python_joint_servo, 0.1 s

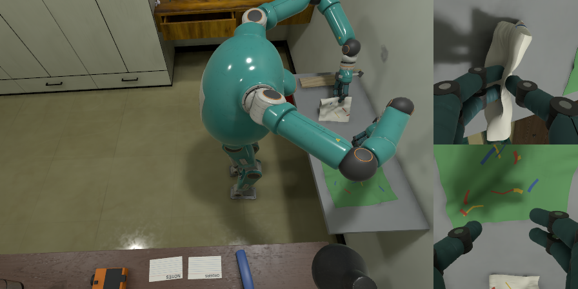R joints 86 75 -74 106 -84 85 50, 447 -276 971, -1 0 -100, -100 0 1, 50, tips 0 -34 146, 12 33 147, -12 33 147. L joints 101 51 -97 103 -72 45 -25, 444 20 926, 1 -42 -91, 2 -91 42, 0, tips 0 8 145, 12 -9 146, -12 -9 146. Torso joints 482. Base. Camera -124 -782 1840, -3 53 -85, 100 -2 -5
right.servo_j([1.495, 1.301, -1.287, 1.849, -1.461, 1.477, 0.870])
right.gripper.move(0.050)
right.move_thumb(0.000, -0.034, 0.146)
right.move_index(0.012, 0.033, 0.147)
right.move_middle(-0.012, 0.033, 0.147)
left.servo_j([1.754, 0.891, -1.695, 1.798, -1.257, 0.780, -0.438])
left.gripper.move(0.000)
left.move_thumb(0.000, 0.008, 0.145)
left.move_index(0.012, -0.009, 0.146)
left.move_middle(-0.012, -0.009, 0.146)
torso.move(0.482)
base.move(0.000, 0.000, 0.000)

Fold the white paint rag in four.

right.move_thumb(0.000, -0.033, 0.145)
right.move_index(0.012, 0.032, 0.147)
right.move_middle(-0.012, 0.032, 0.147)
left.servo_j([1.713, 0.920, -1.684, 1.803, -1.247, 0.755, -0.486])
left.move_thumb(0.000, -0.013, 0.134)
left.move_index(0.012, 0.007, 0.139)
left.move_middle(-0.012, 0.007, 0.139)
